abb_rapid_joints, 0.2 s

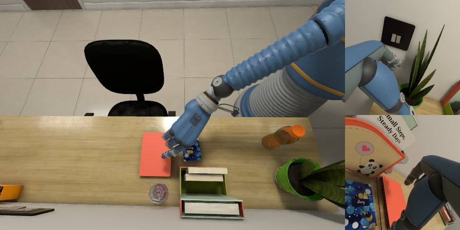R joints 108 -25 -35 76 -26 22 40, 960 -287 98, 36 -29 -89, 92 27 28, 96, tips 26 -8 198, 27 157 200, 11 70 119, -19 65 106. L joints 145 11 56 145 76 90 28, 533 135 350, 71 -21 -67, -36 -93 -8, 154, tips 26 17 196, 37 -167 199, 7 -168 200, -22 -169 194. Torso joints 226. Camera 1067 -156 807, -24 -30 -92, -72 69 -3
T_ROB_R: MoveAbsJ [107.9,-24.8,-34.9,76.4,-25.7,22.4,40.5], vmax, fine, tool0;
T_ROB_R: g_MoveTo 95.8;
T_ROB_R: Set_thumb [26.2,-8.1,197.7];
T_ROB_R: Set_index [26.5,157.0,199.9];
T_ROB_R: Set_middle [11.1,70.2,119.3];
T_ROB_R: Set_ring [-18.5,64.7,106.3];
T_ROB_L: MoveAbsJ [144.8,11.3,56.2,144.6,75.8,89.7,27.6], vmax, fine, tool0;
T_ROB_L: g_MoveTo 153.6;
T_ROB_L: Set_thumb [26.4,17.3,196.4];
T_ROB_L: Set_index [37.1,-167.0,198.5];
T_ROB_L: Set_middle [7.0,-167.6,199.6];
T_ROB_L: Set_ring [-22.1,-168.6,193.6];
Set_torso [225.9];

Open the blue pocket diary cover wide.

T_ROB_R: MoveAbsJ [108.8,-25.5,-33.1,78.5,-25.9,25.6,28.3], vmax, fine, tool0;
T_ROB_R: g_MoveTo 95.5;
T_ROB_R: Set_thumb [26.2,-8.0,197.8];
T_ROB_R: Set_index [26.5,156.9,199.9];
T_ROB_R: Set_middle [11.1,70.2,119.2];
T_ROB_R: Set_ring [-18.5,64.9,105.5];
T_ROB_L: MoveAbsJ [144.8,11.2,56.2,144.6,75.7,89.7,27.7], vmax, fine, tool0;
